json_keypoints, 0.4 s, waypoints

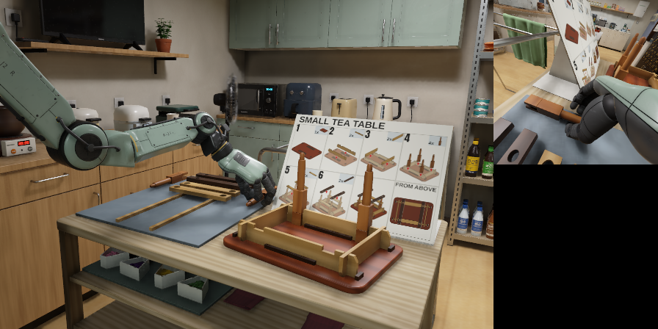R 738 -331 31, 40 -4 -91, -10 -99 0, 34, tips 20 30 148, 31 83 150, 8 83 149, -13 48 80. Base. Camera -320 -729 381, 90 37 -22, 38 -92 2
{"arm": {"points": [689.2, -326.3, 140.7, 740.4, -304.2, 31.1, 734.8, -357.8, 30.9], "thumb": [19.7, 30.0, 148.3], "index": [30.7, 82.7, 149.5], "middle": [8.1, 83.2, 149.4], "ring": [-13.4, 48.5, 79.8]}, "base": [0.0, 0.0, 0.000]}

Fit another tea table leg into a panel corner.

{"arm": {"points": [689.1, -326.3, 140.9, 739.6, -311.5, 31.3, 735.6, -350.7, 31.2], "thumb": [19.8, 38.9, 148.3], "index": [30.7, 73.8, 149.5], "middle": [8.1, 79.1, 149.5], "ring": [-13.4, 48.5, 79.9]}}
